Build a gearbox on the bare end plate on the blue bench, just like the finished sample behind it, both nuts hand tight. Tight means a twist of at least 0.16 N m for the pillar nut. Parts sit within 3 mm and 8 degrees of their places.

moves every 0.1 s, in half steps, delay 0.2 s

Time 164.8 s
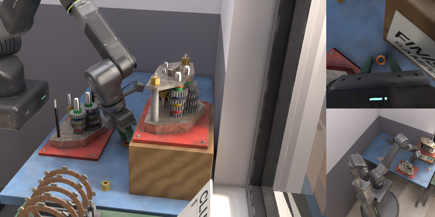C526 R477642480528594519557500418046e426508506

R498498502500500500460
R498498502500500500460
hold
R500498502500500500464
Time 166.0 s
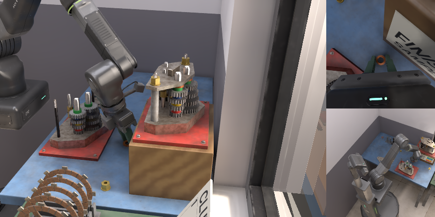C526 R477642480528594520557500418029e426508506

R484420503
R468404502
R452398503
R434402502
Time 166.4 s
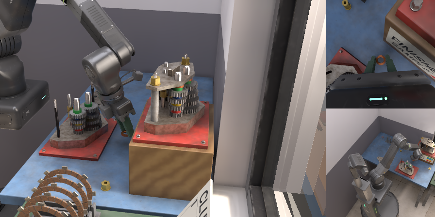C526 R475631480528594519557500418029e419501510

R422414503
R412426505
R404440504
R408462502
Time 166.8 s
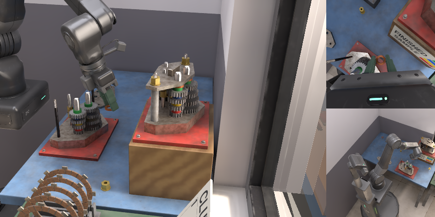C526 R462611480529594519557499418029e402489518

R422482503
R452504501
R478516501
R494514502
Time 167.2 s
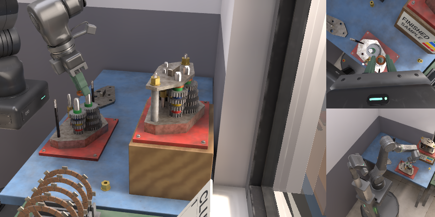C526 R443602480529594519557500418029e387482524

R498504502
hold
hold
hold
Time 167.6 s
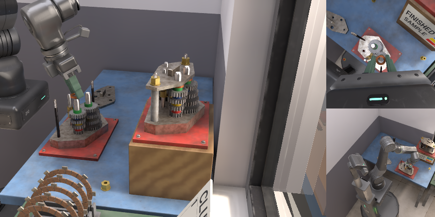C526 R441604480528594520557500418029e387483523

R500504502
R498510500
R498518500
R500524502
R500532502
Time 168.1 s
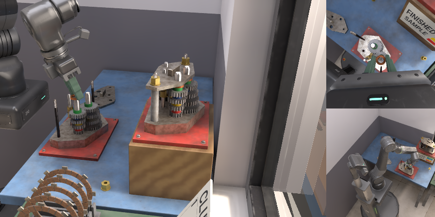C526 R440606480528594520557500418029e387483522

R498536502
R498528500
R498516500
hold
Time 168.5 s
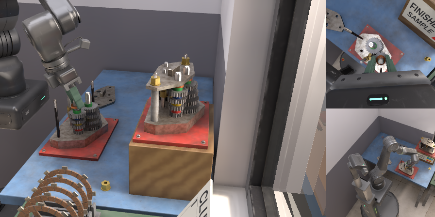C526 R440613480528594520557500418029e391485519

hold
hold
R500500502500500500510
hold
hold
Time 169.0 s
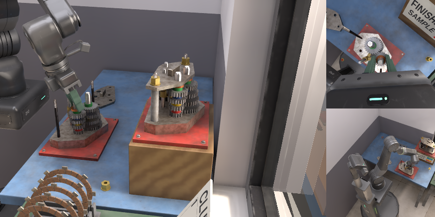C526 R440614480528594520557500418029e392486517

hold
hold
hold
hold
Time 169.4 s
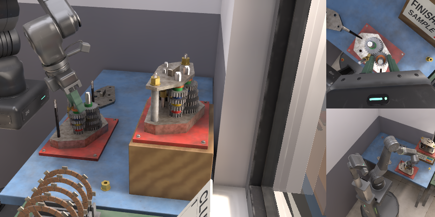C526 R441614480528594520557500418039e393486517

hold
R498484502
R498464502
R500442502
R502428506
R515430525
R533444546498498502507
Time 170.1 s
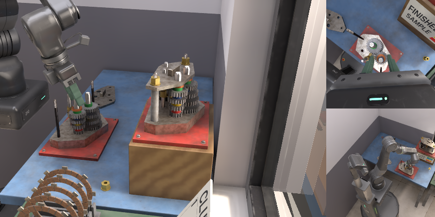C526 R440607480528594520557500418039e389483521

R556462572498496502500
R569478592498496502500
R574490601500496502500
R576498603500496502500
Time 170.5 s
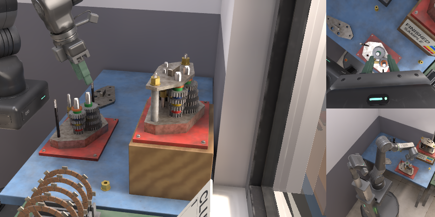C526 R447595489527594519558499419042e383480531

R576504601500496502500
R576508603498496502500
R576510601498496502500
R576512601500496500500
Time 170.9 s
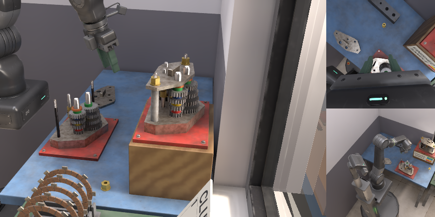C526 R464594510524595519561500420046e387480537

R574516601500496502500
R574520601498496502500
R576522601498496500500
R576524599500496500500
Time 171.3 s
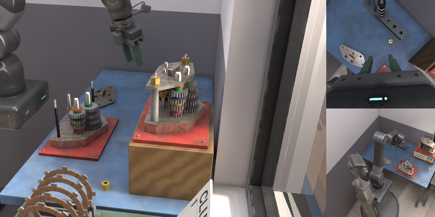C526 R480597532522596518563500422046e397483543

R574526599500496502500
R574528599500496502500
R574530599500496502500
R572532597498496500500
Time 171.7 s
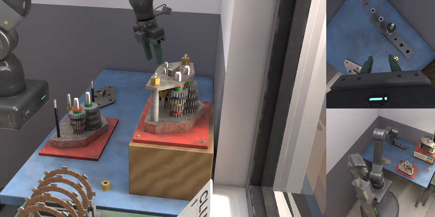C526 R496602553520597517565500424046e411489552

R572536595498496500500
R570540594500496502500
R571544592500496502500
R571548590498496500500
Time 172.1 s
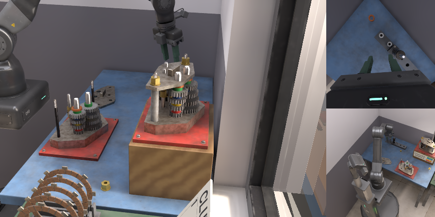C526 R512609574518597516567500426046e425499562

R567554588498496500500
R563562582
R554570569500498500500
R541574555500498500500
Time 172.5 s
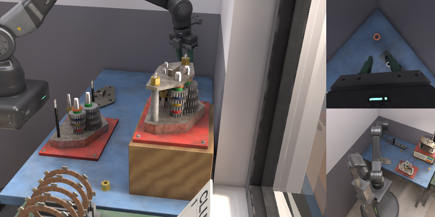C526 R527619594516598515570500428046e439515574

R524560530
R509540511
R502518500
hold
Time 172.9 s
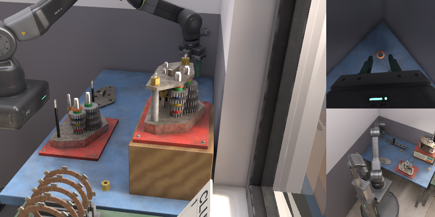C526 R537634607515598514570500429046e448532582

hold
hold
hold
hold
hold
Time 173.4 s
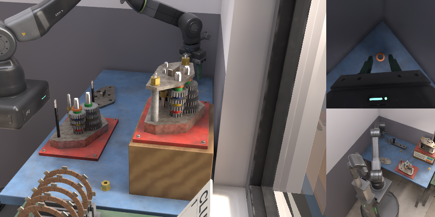C526 R537637607515598514570500429046e449533583

R498496496
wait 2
R496498498
hold
R498500498
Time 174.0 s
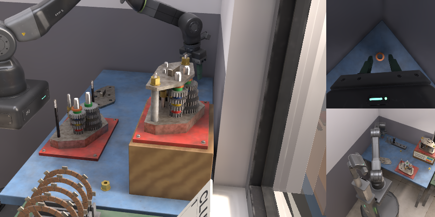C526 R537636606515598514570500429046e449533582

R500510502
R502520506
R500524506500498500500
R498520502
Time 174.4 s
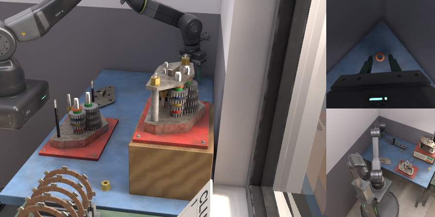C526 R537638607515598514570500429046e449534583

R498512498500500500500
R498506498
hold
hold
